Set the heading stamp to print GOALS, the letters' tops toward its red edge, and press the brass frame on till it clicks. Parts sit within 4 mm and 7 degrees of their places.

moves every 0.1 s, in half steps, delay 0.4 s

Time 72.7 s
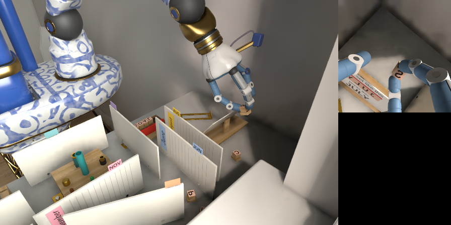C536 R535581370553581474441513420035t500455647i514508648m487507648e453482420

R401504533533506541500
R392506537540506545500
R399524532539504536500
R418550527532504522500
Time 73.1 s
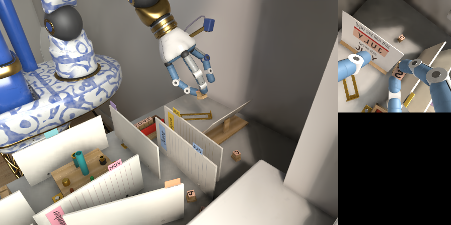C536 R511577379547585474436512424035t500455647i514508648m487507648e433471430

R447574518523502510500
R473584508512500504500
R492568501505500502500
R498542501
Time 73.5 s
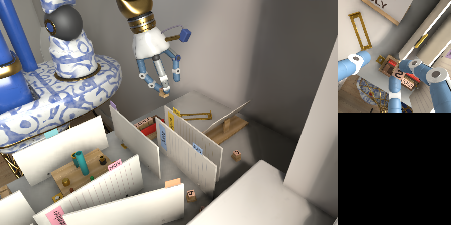C536 R490581387523597496430514430035t500455647i514508648m487507648e429470434

R500518500
R500506500
hold
hold
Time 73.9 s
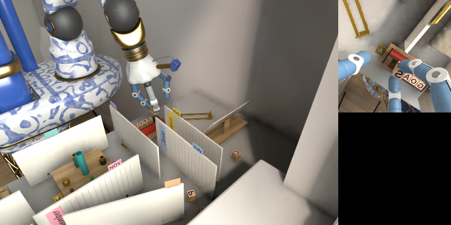C536 R484597389520598505429518431035t500455647i514508648m487507648e436473426

R498502511501504497500
R498506522501508497500
R498508524
R501508519
R500510511
